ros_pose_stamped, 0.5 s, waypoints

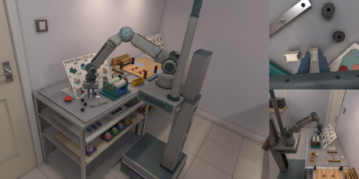R 492 363 37, 0 0 -100, 70 71 0, 18. Base. Camera -427 1211 804, 47 -74 -48, -80 -58 12
pose: {position: {x: 0.4919, y: 0.3630, z: 0.0372}, orientation: {x: -0.379, y: -0.925, z: 0.000, w: 0.000}}
gripper: {position: 0.0180}
base: {forward: 0.0000, left: 0.0000, turn_left: 0.000}

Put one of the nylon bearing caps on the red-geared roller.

pose: {position: {x: 0.4912, y: 0.3636, z: 0.0632}, orientation: {x: -0.379, y: -0.925, z: 0.000, w: 0.000}}
gripper: {position: 0.0003}
base: {forward: -0.0001, left: 0.0000, turn_left: 0.000}
